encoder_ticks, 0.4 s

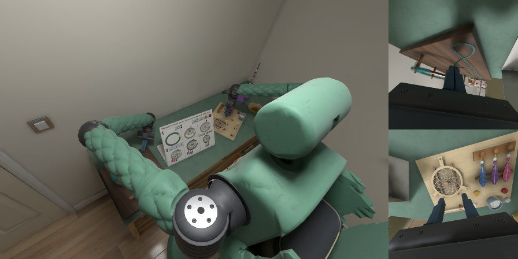R joints 74 80 -102 103 80 -64 2, 621 -611 169, 0 1 -100, 40 -92 -1, 41. L joints 77 15 -120 74 100 -101 21, 694 107 76, -54 52 -66, -65 -75 -7, 1. Torso joints 920. Base. Camera 62 371 1130, 43 -49 -76, -61 -78 16
2892,2960,893,3225,2961,1320,2074,41,2923,2217,683,2888,3188,902,2290,1,920,0,0,2048

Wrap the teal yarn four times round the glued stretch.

2892,2960,893,3226,2961,1319,2075,41,2901,2168,634,2815,3183,792,2164,0,920,0,0,2048
